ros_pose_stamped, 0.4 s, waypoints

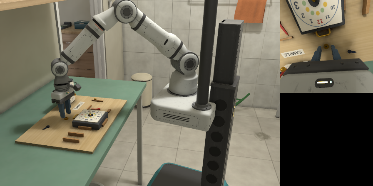R 493 420 44, 0 0 -100, -8 100 0, 34. Camera -309 1289 626, 40 -83 -39, -90 -43 -1
pose: {position: {x: 0.4935, y: 0.4204, z: 0.0440}, orientation: {x: 0.041, y: -0.999, z: 0.002, w: 0.002}}
gripper: {position: 0.0340}

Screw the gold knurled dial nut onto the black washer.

pose: {position: {x: 0.4945, y: 0.4209, z: 0.0259}, orientation: {x: 0.038, y: -0.999, z: 0.001, w: 0.001}}
